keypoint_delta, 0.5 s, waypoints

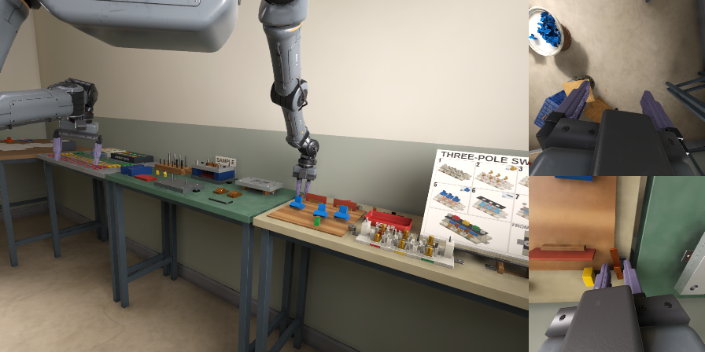R 182 315 1162, -4 100 5, -94 -6 35, 26. L -591 156 872, -21 97 10, 90 15 41, 94. Base. Camera 334, 1 21 98, 100 -5 0

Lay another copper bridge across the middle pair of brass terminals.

R499499498477498513525501495 L498499500504499500504502500 B500500500
